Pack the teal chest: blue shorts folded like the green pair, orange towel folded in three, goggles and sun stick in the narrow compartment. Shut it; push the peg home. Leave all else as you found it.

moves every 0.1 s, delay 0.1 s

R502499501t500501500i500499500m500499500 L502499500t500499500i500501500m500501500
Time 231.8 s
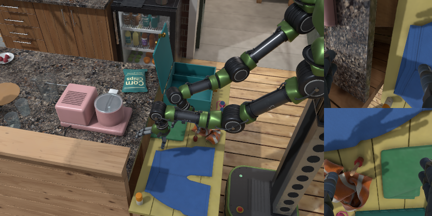C546 R531833540500600500402500519126t500425646i512574647m488574647e595753565 L484824507453588509586548483126t500575645i512426647m488426647e580761488

R500498501500502502500t500509500i500491500m500491500 L502499498502497500500t500491500i500509500m500509500
R497497502499506504500t500512500i500488500m500488500 L503499494504493500500t500488500i500512500m500512500
R494496502499510506500t500511500i500489500m500489500 L505499491506489499500t500489500i500511500m500511500
R493495503498513507500t500510499i500490499m500490499 L507499489507486499500t500489500i500511500m500511500
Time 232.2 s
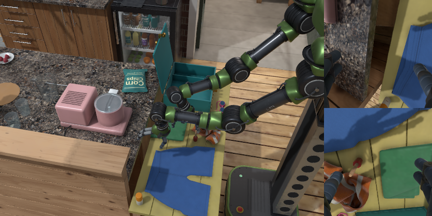C546 R530833540498600500403498523112t500435646i512564647m488564647e596754566 L484824506453588509587548489113t500566646i512436647m488436647e580761488

R492495503498514508500t500511500i500489500m500489500 L509499489508485499500t500489500i500511500m500511500
R492495503498514509500t500511500i500489500m500489500 L511499489509484499500t500489500i500511500m500511500
R491495503498514510500t500512500i500488500m500488500 L513499490510484499500t500489500i500511500m500511500
R491495502498515510500t500511500i500489500m500489500 L514499490510483498500t500489500i500511500m500511500
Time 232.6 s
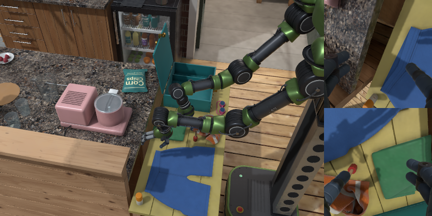C546 R527831541488599499408489539087t500447646i512551647m488551647e600759569 L487824502452587509588547510087t500553646i512448647m488448647e584764484

R491495502498516510500t500511500i500489500m500489500 L517500490510482498500t500489500i500511500m500511500
R491496502498517510500t500504500i500497500m500497500 L518499490510482498500t500497500i500502500m500502500
R490495502498517510500t500514498i500489499m500489499 L521500491510481499500t500487498i500510499m500510499
R491496502498517510500t500503500i500497500m500497500 L522499492511481499500t500498500i500502500m500502500
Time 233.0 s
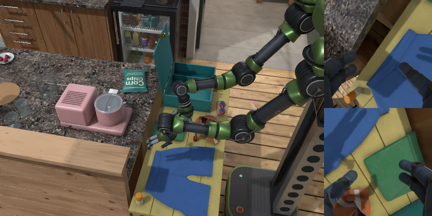C546 R523830541476597500419480556066t500458646i512541647m488541647e606764571 L492824498452587510584542534068t500543646i512458647m488458647e590769481

R491495502498517511500t500514498i500489499m500489499 L524500493511480499500t500487498i500511499m500511499
R492496501498517511500t500497500i500501500m500501500 L525499493511481498500t500502500i500500501m500500501
R493496501498517511500t500496500i500502500m500502500 L526499494511481498500t500502500i500499500m500499500
R493496501498518511500 L527499494511480498500i500497500m500497500
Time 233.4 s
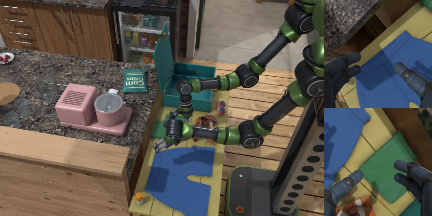C546 R519828542465593504436473571051t500466645i512534646m488534646e611769572 L500824496451587510574535558054t500535645i512464647m488464647e600775478

R493496500497519507500 L529500495509481496500
R492495500496520501500 L530499496505483493500
R492495500494520495500 L532499498503485490500
R491496500493520492500 L534499499501487488500
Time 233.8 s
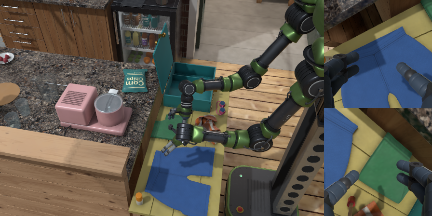C546 R516827542461591510456472585060t500461645i512538646m488538646e615771572 L510824494454589507560525576059t500539645i512462647m488462647e610780476

R492497500493520491500 L538499501501487488500
R492496500493520492500 L540499502501487488500
R494495500494519492500 L543499503501487488500
R494495500494519492500 L545498505501487488500
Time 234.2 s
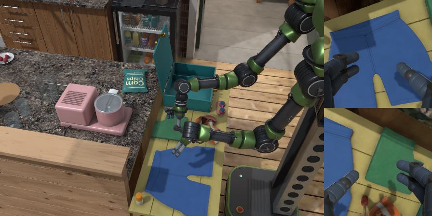C546 R513826541473596510476483595060t500461645i512538646m488538646e609767572 L523824494467594502550516585060t500539645i512462647m488462647e617782477

R494496499494519492500 L546498506501488488500
R494497499494518492500 L547499507501488489500
R495497499494518493500 L546499507501488489500
R496497499494517493500 L547499508501488489500
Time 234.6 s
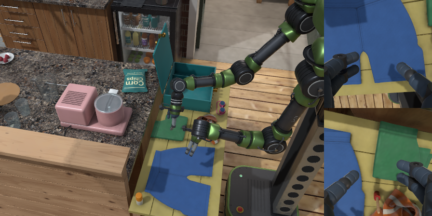C546 R511825541485599508496491600060t500461645i512538646m488538646e604763572 L539824496480598500539508592060t500539645i512462647m488462647e627784477

R496497499494517493500 L546499508501489490500
R497497499494516494500 L546499508501490490500
R497497499495515494500 L545499509501490491500
R498497499495514494500 L543499509501491491500
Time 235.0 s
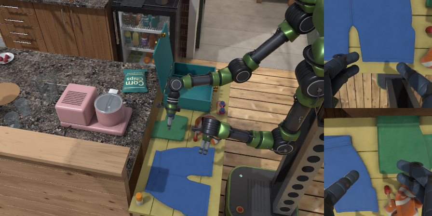C546 R509825540495600503516498599060t500461645i512538646m488538646e600760572 L555823498492600499527503596060t500539645i512462647m488462647e638785477

R498498499497511495500 L533499507501493493500
L519499504501496496500
hold
hold
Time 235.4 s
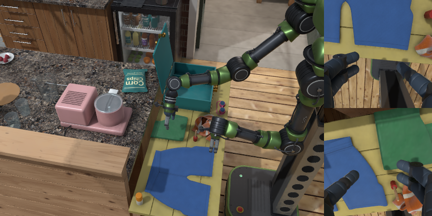C546 R508824540500600500528500596060t500461645i512538646m488538646e598758572 L565823501500600500519500598060t500539645i512462647m488462647e646785476

L501500500
hold
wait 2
R503498501 L502499501
hold
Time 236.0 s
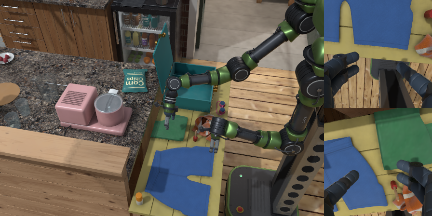C546 R508824540500600500528500596060t500461645i512538646m488538646e598758572 L565823500500600500519500598060t500539645i512462647m488462647e647785476

R503498501 L502499501
hold
hold
hold
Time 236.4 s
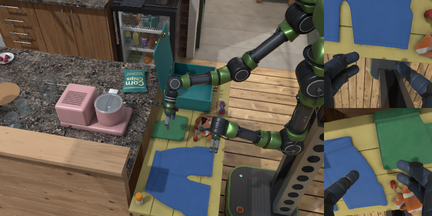C546 R509824540500600500528500596060t500461645i512538646m488538646e599758572 L566823501500600500519500598060t500539645i512462647m488462647e647785476

B500503500
B501510500
B502521500
B502532500
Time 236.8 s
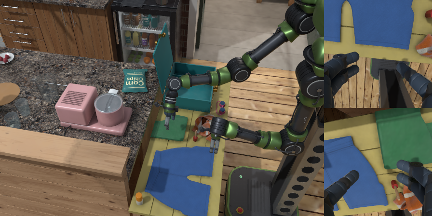C546 R509824538500600500528500596060t500461645i512538646m488538646e598758571 L565823499500600500519501598060t500539645i512462647m488462647e646785474

B503541500
B504549500
B504555500
B504559500
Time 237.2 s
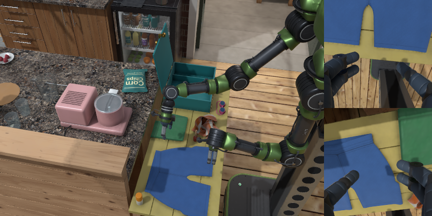C546 R503824519500600500528500596060t500461645i512538646m488538646e594758555 L560823480500600500519500598060t500539645i512462647m488462647e642785458

B504561500
B504561500
B504560500
B504556500
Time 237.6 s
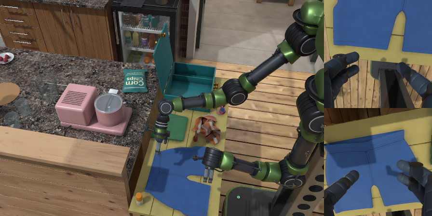C546 R497824494500600500528500596060t500461645i512538646m488538646e587758530 L553823455500600500519500598060t500539645i512462647m488462647e635785433

B504551500
B504545500
B503537500
B502527500
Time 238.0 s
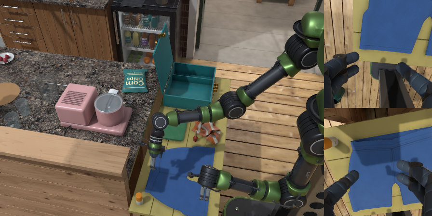C546 R491824473500600501528499596060t500461645i512538646m488538646e581758508 L547823434500600500519500598060t500539645i512462647m488462647e629785412

B501516500
hold
hold
hold
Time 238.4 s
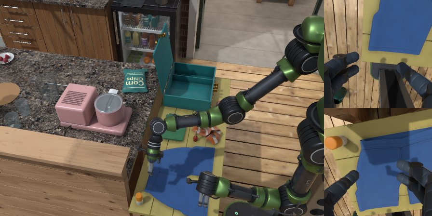C546 R489824467500600501528499596060t500461645i512538646m488538646e579759501 L546823428500600500519500598060t500539645i512462647m488462647e627785404

hold
hold
hold
hold
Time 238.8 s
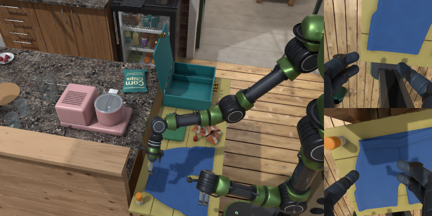C546 R490824468500600500528500596060t500461645i512538646m488538646e579758501 L546823429500600500519500598060t500539645i512462647m488462647e627785404

hold
hold
hold
R501501501 L501502501
